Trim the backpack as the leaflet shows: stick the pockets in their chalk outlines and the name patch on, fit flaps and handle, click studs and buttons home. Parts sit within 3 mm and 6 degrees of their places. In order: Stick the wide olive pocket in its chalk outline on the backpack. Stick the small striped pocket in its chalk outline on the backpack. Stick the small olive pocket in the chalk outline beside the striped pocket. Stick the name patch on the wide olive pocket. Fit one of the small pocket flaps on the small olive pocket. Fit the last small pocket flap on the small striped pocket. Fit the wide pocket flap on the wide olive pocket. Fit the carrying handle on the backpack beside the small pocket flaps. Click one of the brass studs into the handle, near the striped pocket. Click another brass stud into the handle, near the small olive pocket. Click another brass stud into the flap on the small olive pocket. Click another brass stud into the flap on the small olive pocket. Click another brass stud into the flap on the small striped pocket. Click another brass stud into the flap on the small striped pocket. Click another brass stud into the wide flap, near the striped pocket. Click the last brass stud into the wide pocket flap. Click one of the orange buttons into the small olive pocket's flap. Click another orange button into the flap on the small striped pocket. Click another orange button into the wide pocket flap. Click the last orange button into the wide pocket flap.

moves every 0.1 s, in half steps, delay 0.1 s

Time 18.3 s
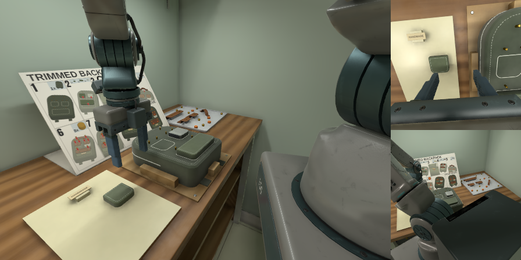C523 R458560336500600501550499586067e483439279

R482550467e476528493
R492534487e482520502
R498516496
hold
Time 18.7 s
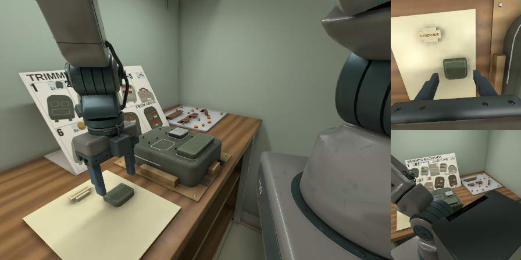C523 R454569330500600501550499587067e479444278

hold
hold
hold
R500512503
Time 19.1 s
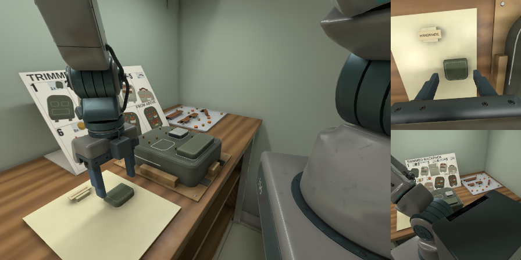C523 R454569330500600501550500587067e480443278

R500526503
R500532503
R500530500
R500524500
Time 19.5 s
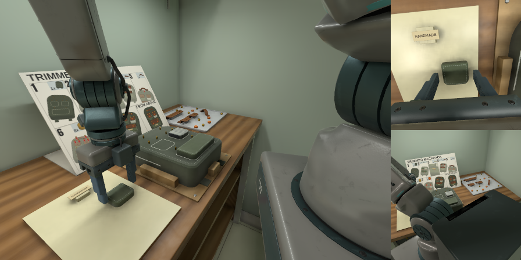C523 R454575330500600501550500586067e476447280

R498516499
R500508500
hold
hold
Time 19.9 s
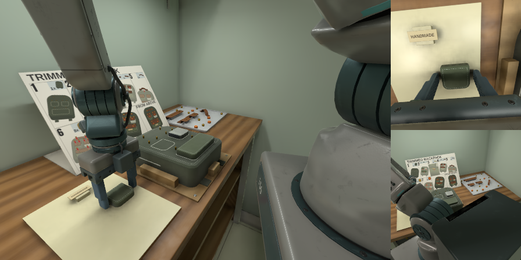C523 R454577330500600501550500587067e475448281

R500498500500500500475
hold
hold
R500500500
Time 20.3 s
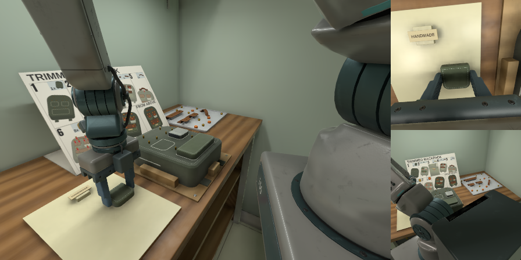C523 R454577330500600501550500587053e475448281

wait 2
R500482500
R502464501
R507444507e528470485
R510434517e533466489
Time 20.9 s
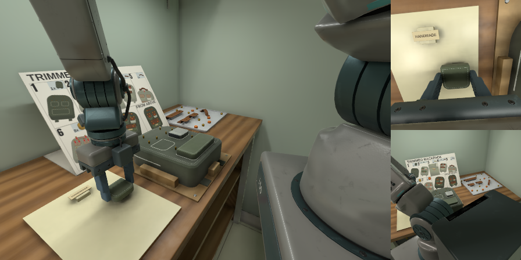C523 R455570331500600501550500587053e479444279

R518426533e536460501
R529428550e533460516
R539442567e524470532
R543462577e513482544
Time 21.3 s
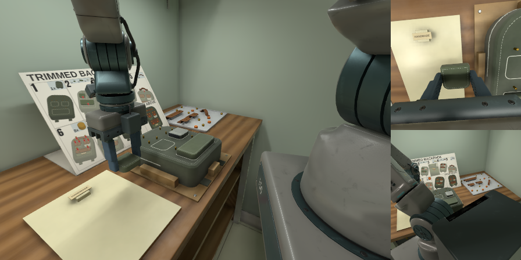C523 R460556341500600500550500587053e486436282

R546480584e503492554
R547492585e496500561
R545500581e493506561
R541506573
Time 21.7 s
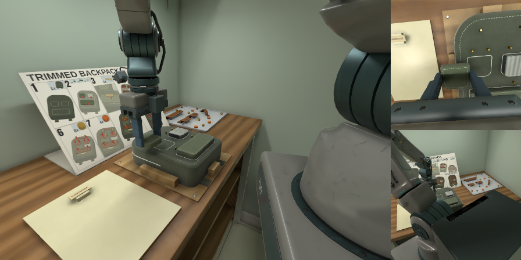C523 R470553358500600500550500587053e486435294

R531512554
R518516533
R508510513
hold
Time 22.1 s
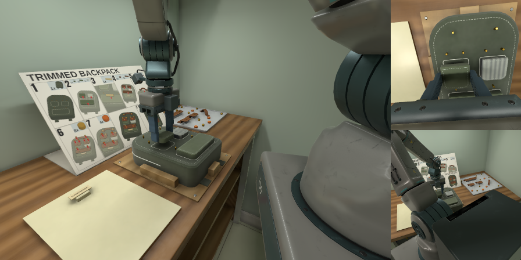C523 R475556366500600500550500587053e485437302

hold
hold
R500514500
R500524500
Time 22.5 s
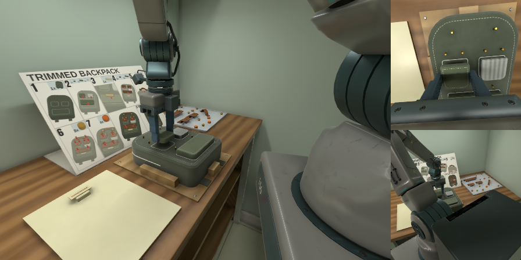C523 R475557366500600501550500587053e484437302

R500526500
R498518499
R500512500
R500508500
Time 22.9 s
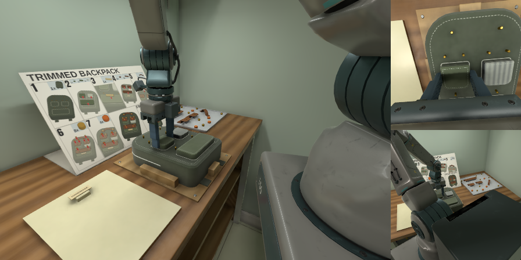C523 R475561366500600500550500587053e483439304

R500506500
hold
hold
R500500500
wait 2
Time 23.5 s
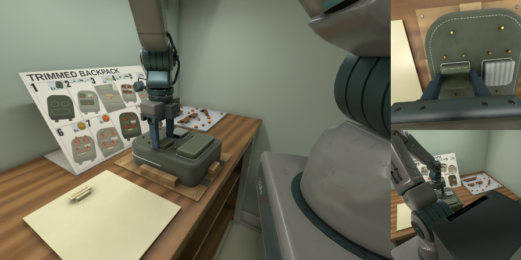C523 R475561366500600501550500587053e483439304

hold
R500500500500500500511
hold
hold
hold
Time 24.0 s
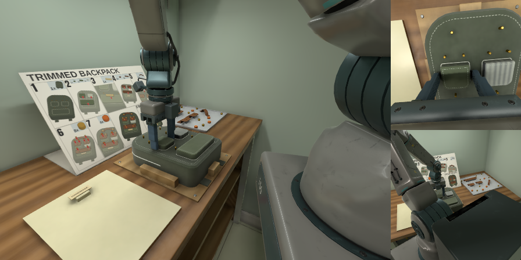C523 R475561366500600501550500587064e483439304

R500492500
R500472500
R489462492
R463472469
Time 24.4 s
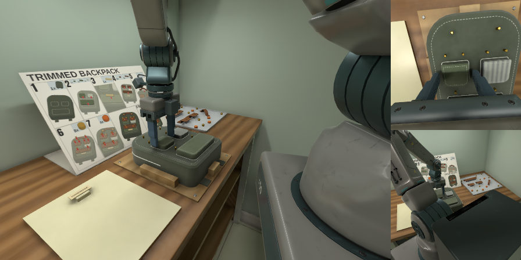C523 R474556365500600501550500586064e485437302

R437490448
R421498435e484512440
R417500431e481518437
R413506429e481522440
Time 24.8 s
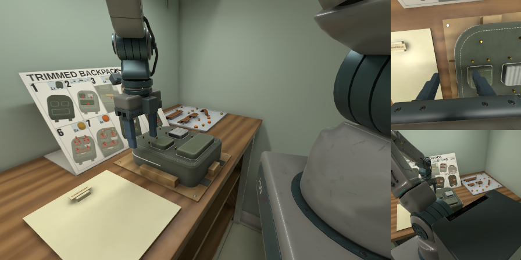C523 R459555353500600501550499587064e482439290

R413516429500500500492e480528449
R417528431e475536455
R420538433e472542460
R426544438e470546466
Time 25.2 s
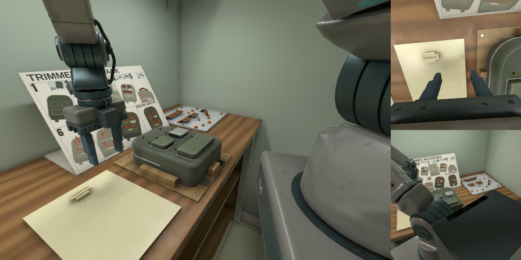C523 R441560338500600501550499586056e477446280

R439546447e474544474
R460542467e478536487
R478532482e485524497
R492516494499500502500e493510500
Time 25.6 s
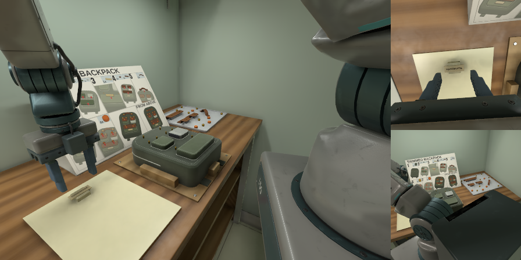C523 R432569330501600501550499587056e472454276

hold
hold
hold
R500516503
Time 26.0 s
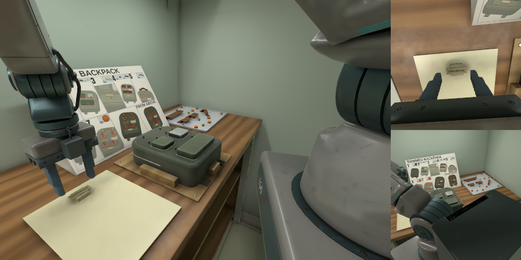C523 R431569330500600500550500587056e472454276

R502530504
R502532504
R500522500
R501512498
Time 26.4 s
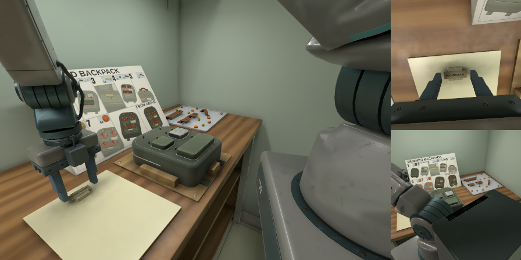C523 R432575331500600500550500587056e470457277

hold
hold
hold
R499500502500500500478
hold
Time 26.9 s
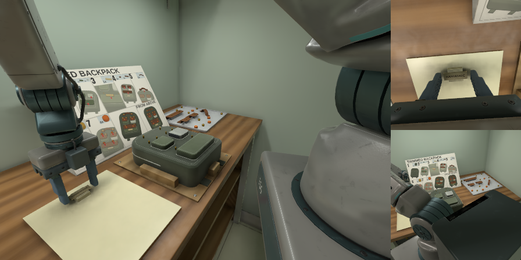C523 R432576331500600500550500587056e470457278

hold
hold
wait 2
R500482500
R503464502
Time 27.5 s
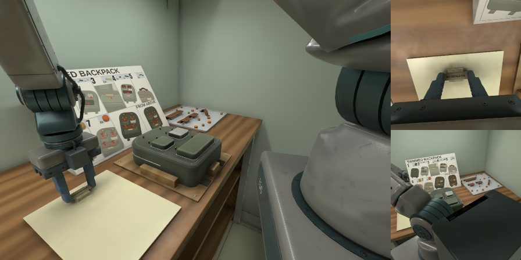C523 R431575331500600500550500587045e470457277

R521446508
R542440517e531454498
R565442529
R583450535
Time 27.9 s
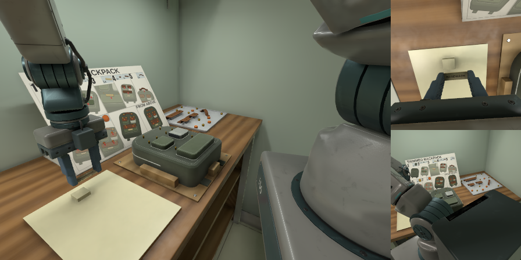C523 R440563334499600500550500587045e477447278

R595458543
R599464543
R599470543e538458529
R601478544
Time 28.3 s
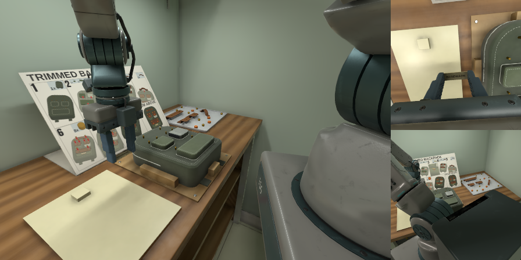C523 R460555343499600500550500587045e486435284

R601486544
R602490546
R604492547
R602492546e529478545
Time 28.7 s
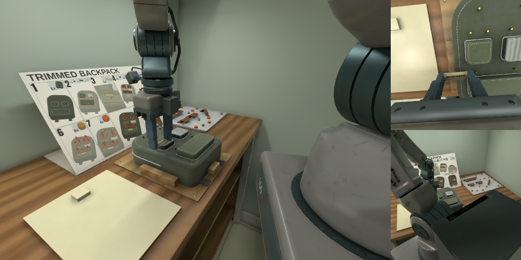C523 R482553352499600500550500587045e494428294

R599494543
R590498539
R568506531
R543512518
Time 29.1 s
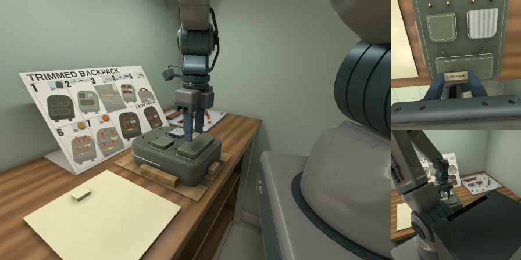C523 R501552360499600500550500587045e499425304

R519510508
hold
hold
R500500500
R500502500
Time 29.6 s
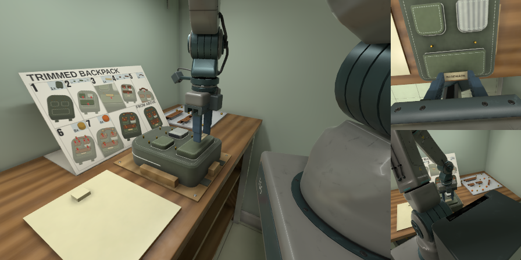C523 R503554361500600500550500587045e499426307

R501512498
R501522498
R500522500
R500516500
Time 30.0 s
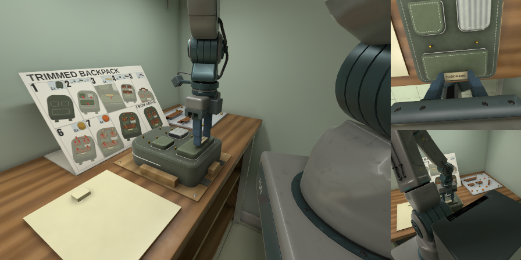C523 R503557361500600500550500587045e498427309

R498508499
R500502500500500500510
R500500500500500500507
hold
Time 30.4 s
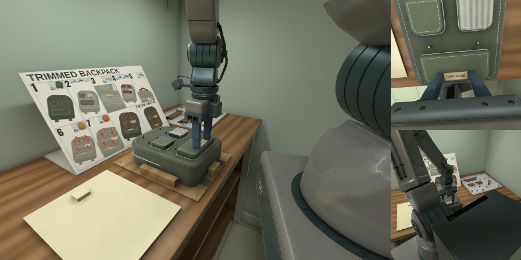C523 R503558361500600500550500587052e497428310

hold
R500498500
R500492500
R500488500
hold
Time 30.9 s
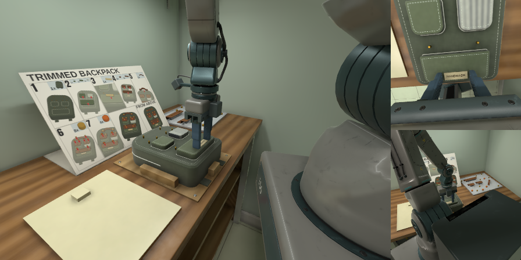C523 R503557361500600500550500587052e498427309

hold
hold
R500498500500500500464
hold
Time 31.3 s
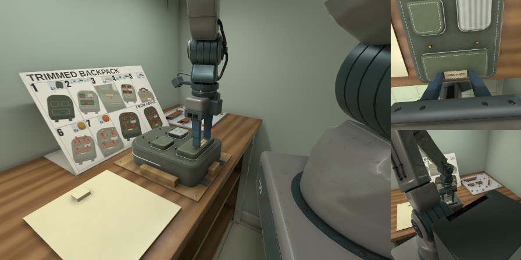C523 R503556361500600500550500586052e498427309

hold
hold
R500504500
R500512500
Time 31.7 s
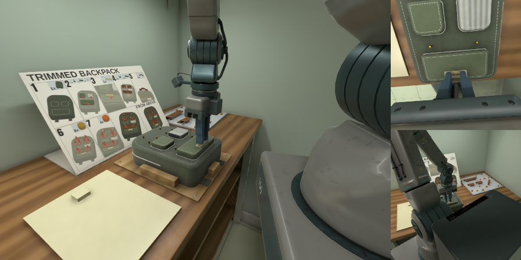C523 R503557361500600500550500586016e498427309

R500514500
hold
hold
R500488500
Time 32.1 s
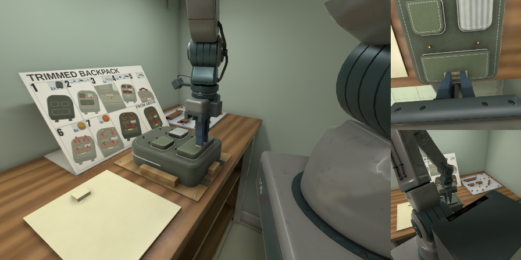C523 R503558361500600500550500587016e498427310

R500470500500500500540e510488473
R500450500500500500540
R500442500501500498534
R499448502
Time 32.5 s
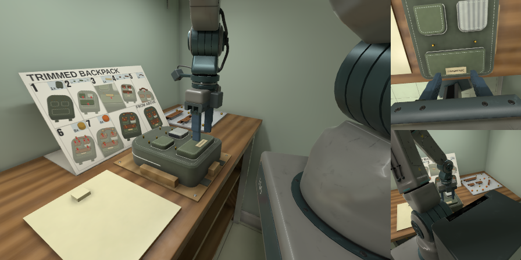C523 R503549361500600500550500587064e502423303

R500462500
R502480501
R502492501
hold
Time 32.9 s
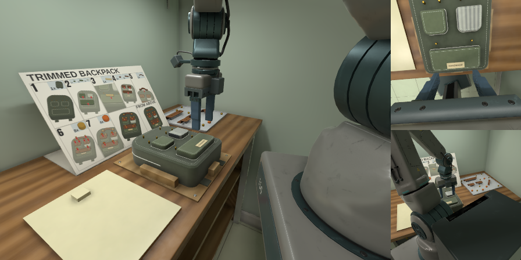C523 R503543361500600501550499587064e505421299

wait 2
B499500504
B497500511
R500500500 B494500520
R498500499 B491500529
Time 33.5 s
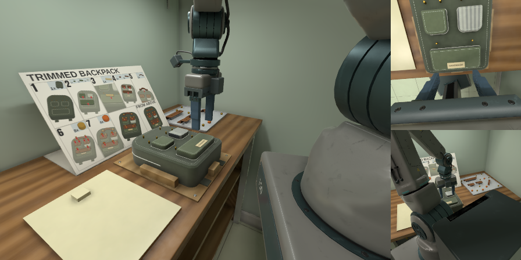C523 R502543360500600500549499587064e506421298

B489500536
B487499543
B485499550
B483499556
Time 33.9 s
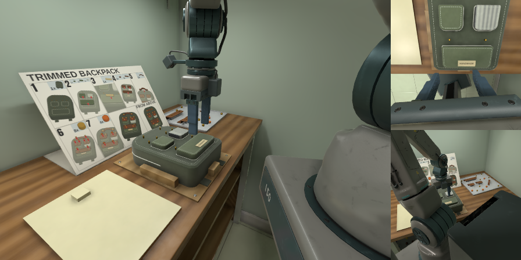C523 R500543351500600501539499592064e511421289

B481499562
B479499567
B477498572
R502500499 B476498577
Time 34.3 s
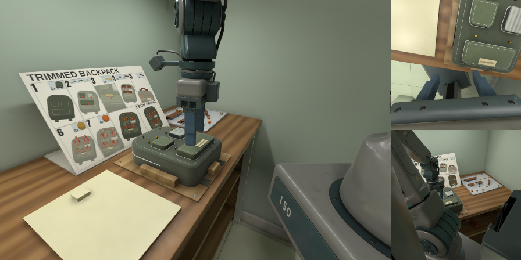C523 R498543337500600501521499598064e520421277

B476498580
R499500498 B475498582
B474498584
B473498586
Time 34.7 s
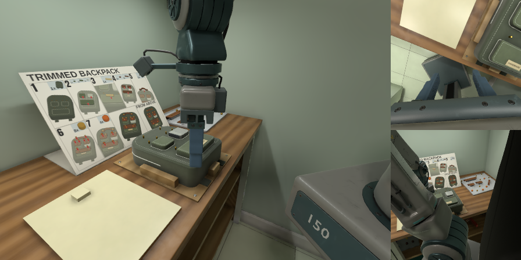C523 R499544318500600501497499600064e535421265

B473498586
B474498585
B474498584
B475498583
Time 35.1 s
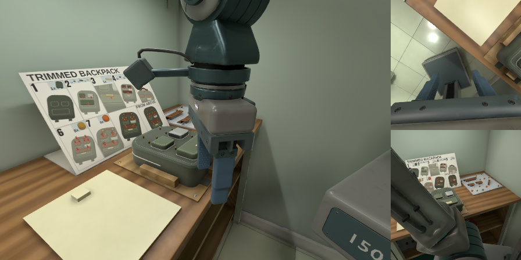C523 R505543299500600501472499596064e553421257

B475498580
B476498577
B477498572
R500500502 B479498568
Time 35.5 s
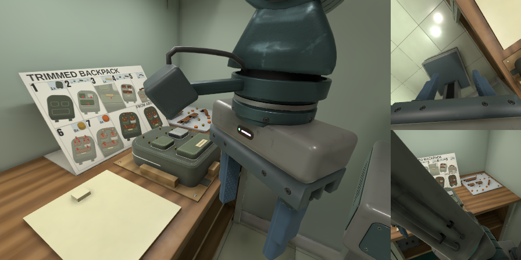C523 R515543283500600501451499587064e571421254

B481498561
B483498555
B485499549
B487499543
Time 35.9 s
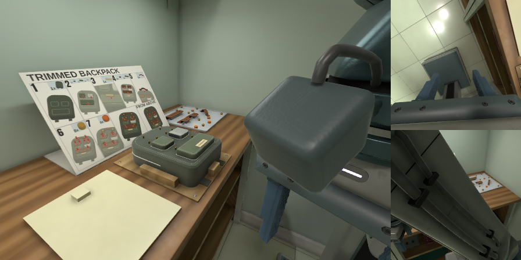C523 R525543274500600501436499577064e584421255

B489499536
B491499529
R499500502 B494499521
B496499513
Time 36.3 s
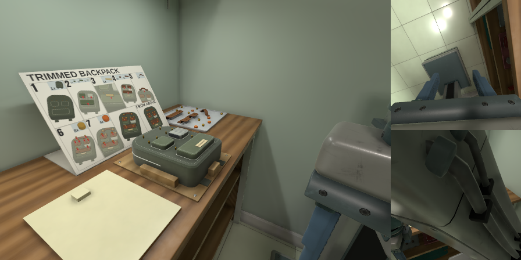C523 R531543269500600501429499570064e591421256

R497500501 B497499504
B489499493
B474500480
B459500466
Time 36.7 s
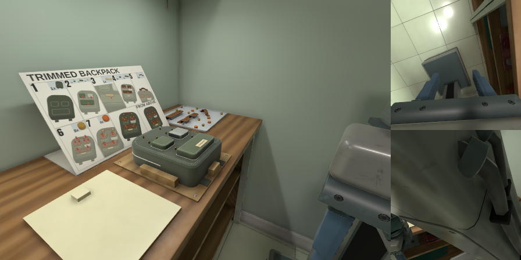C523 R532544271500600501428499569064e593421260

B450501456
B449502455
R500500500 B455502459
B469501471
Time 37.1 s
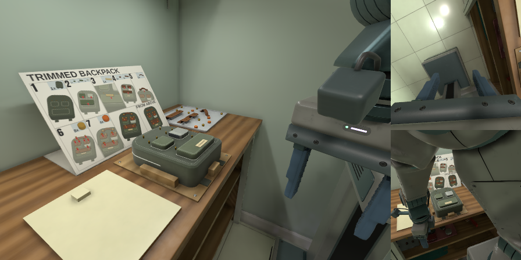C523 R538543298500600501436499577064e597421281

B486501485
B497500492
B501500493
B501500486
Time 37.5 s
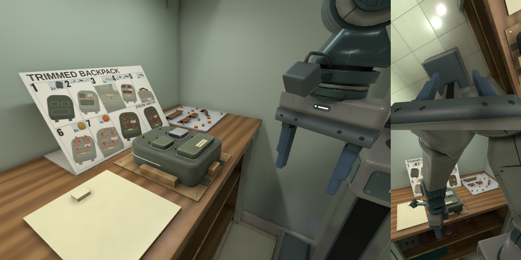C523 R540544307500600501439499580064e597421285

R502498500 B500500478
B500500470
R500500500 B500500464
B500500457
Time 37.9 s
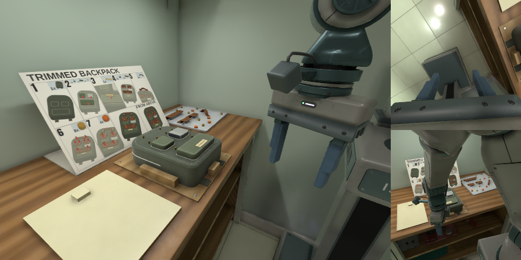C523 R538543313500600501445499584064e593421288

B500500451
R500500502 B500500445
R500500502500502500500 B499500440
B499500435
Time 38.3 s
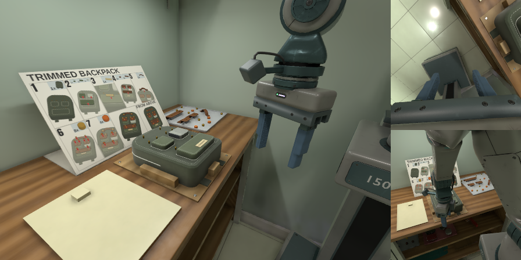C523 R535543327500600501458499591064e585421295

B500500430
B500500426
B500500423
B500500420
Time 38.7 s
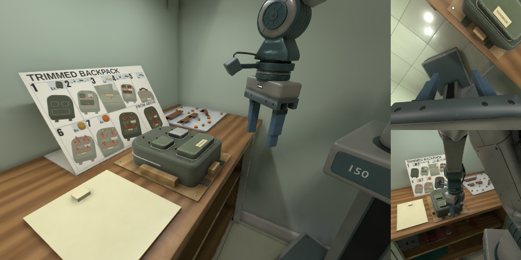C523 R535543347500600501478499598064e577421305

B500500417
B499500414
B499500412
R501500502 B499500411
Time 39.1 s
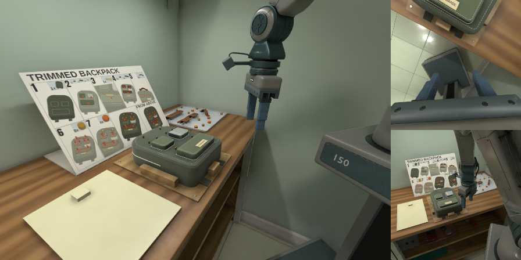C523 R540543370500600501502499600064e571421319

B500500411
B500500411
B500500412
B500500413
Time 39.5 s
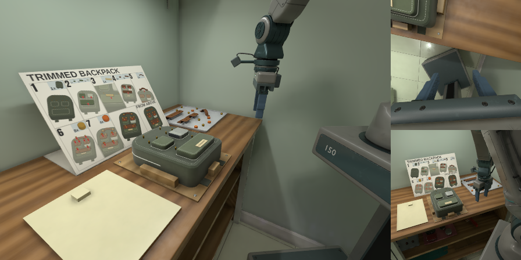C523 R551543392500600501528499596064e568421335

B500500415
B499500417
B499500420
B500500423
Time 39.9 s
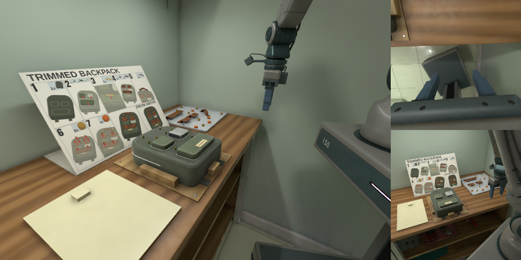C523 R567543409500600500550499586064e569421350

B500500427
B500500432
B499500437
B499500442
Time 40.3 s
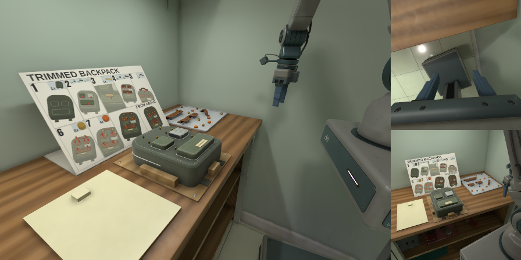C523 R583543421501600500567499574064e573421362

R498500499 B500500447
B500500453
B500500460
B500500466
